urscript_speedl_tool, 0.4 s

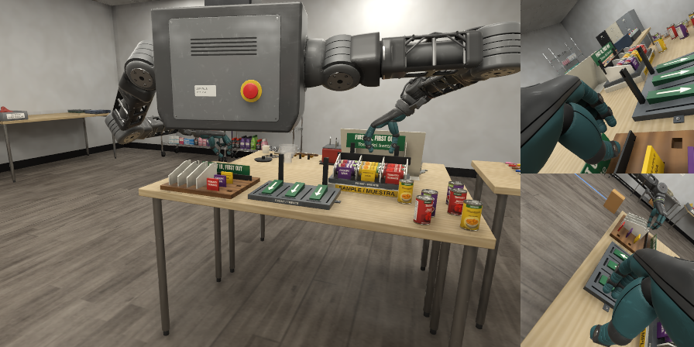R 407 194 1146, 0 100 0, -94 0 35, 49, tips 15 15 124, 21 79 126, 4 79 125, -13 79 122. L -157 280 1516, 40 92 4, -90 40 -19, 20, tips 15 -29 124, 24 -64 125, 6 -64 125, -10 -40 66. Base. Camera 431, 0 24 97, 100 0 0

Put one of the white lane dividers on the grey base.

speedl(in_tool([0.000, 0.000, 0.000, 0.00, 0.00, 0.00]), a=5) # right
rq_move(126) # right
set_thumb([0.000, 0.000, 0.000]) # right
set_index([0.000, 0.000, 0.000]) # right
set_middle([0.000, 0.000, 0.000]) # right
set_ring([0.000, 0.000, 0.000]) # right
speedl(in_tool([-0.028, 0.115, -0.034, -0.15, -0.43, 0.53]), a=5) # left
rq_move(201) # left
set_thumb([0.000, 0.000, 0.000]) # left
set_index([0.000, 0.000, 0.000]) # left
set_middle([0.000, 0.000, 0.000]) # left
set_ring([0.000, 0.000, 0.000]) # left
set_base([0.000, 0.000, 0.000])
